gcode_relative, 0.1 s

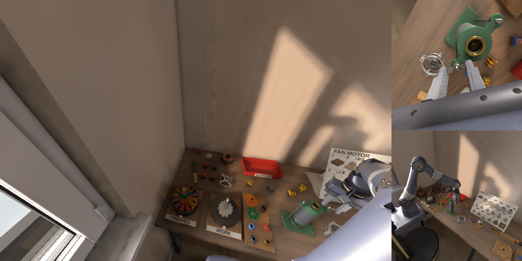R 428 -273 204, 1 0 -100, 50 87 1, 33. Base. Camera 25 179 764, 77 24 -59, 30 -95 0

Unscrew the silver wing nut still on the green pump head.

G91 G1 X0.0 Y0.0 Z0.0 A0.0 B0.1 C12.8 S0.4
